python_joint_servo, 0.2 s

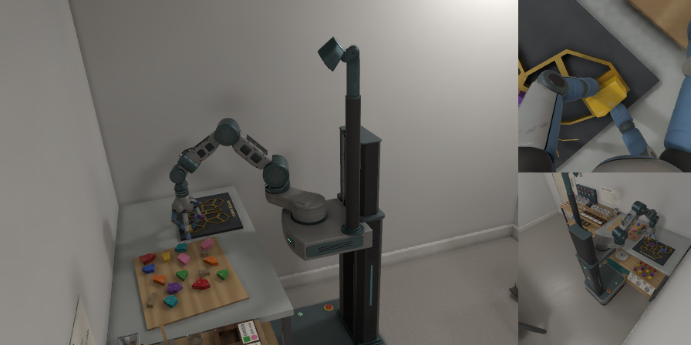R joints 55 -40 37 97 0 46 -12, 558 -244 38, 0 0 -100, 100 -5 0, 27, tips 0 -23 157, 114 0 146, 0 24 157, -114 0 146. Torso joints 573. Base. Camera 544 1518 1042, -17 -90 -41, -97 22 -8
arm.servo_j([0.957, -0.693, 0.647, 1.694, -0.001, 0.802, -0.213])
arm.gripper.move(0.027)
arm.move_thumb(0.000, -0.023, 0.157)
arm.move_index(0.114, 0.000, 0.146)
arm.move_middle(0.000, 0.024, 0.157)
arm.move_ring(-0.114, 0.000, 0.146)
torso.move(0.573)
base.move(0.000, 0.000, 0.000)

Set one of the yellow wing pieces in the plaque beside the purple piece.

arm.servo_j([0.958, -0.693, 0.644, 1.695, -0.001, 0.804, -0.214])
arm.move_thumb(0.000, -0.024, 0.157)
arm.move_middle(0.000, 0.024, 0.156)
